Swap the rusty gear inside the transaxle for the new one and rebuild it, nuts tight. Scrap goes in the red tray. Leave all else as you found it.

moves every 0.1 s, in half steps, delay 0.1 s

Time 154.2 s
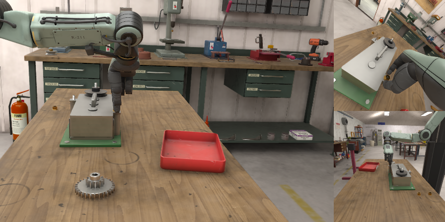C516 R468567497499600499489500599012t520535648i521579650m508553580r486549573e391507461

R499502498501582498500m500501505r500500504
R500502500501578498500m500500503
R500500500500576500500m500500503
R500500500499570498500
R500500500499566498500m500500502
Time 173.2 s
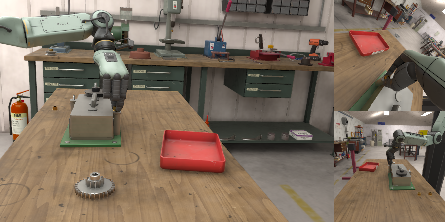C516 R467567497499600500548500412003t519540649i521572650m508552589r486549579e375512477

R499500498501420498500t501513496i502488496m500500496r500500497
R500500500499426498500m500500496r500500497
R500500500500430500500m500500496r500500497
R500500500502434499500m500500496r500501497
R499500498502436499500m500500496r500501497
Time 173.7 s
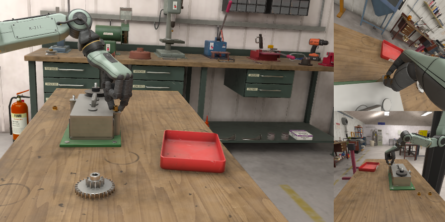C516 R467567497499600499594501466002t520541648i522571650m508552582r486549573e361518466

R499500498502440499500
R500500500502444499500m500501497r500501497
R500500500502444499500
R499500498502444499500
R499500498502444499500m500501498r500501498
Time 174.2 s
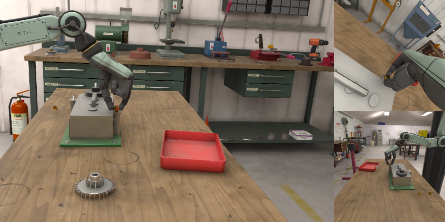C516 R467567497500600499597500523002t519541648i522571650m508553577r486550569e357519462

R500500500501444502500
R500500500501440502500
R500500500502436501500
R500500500502432501500
R500500500501430502500
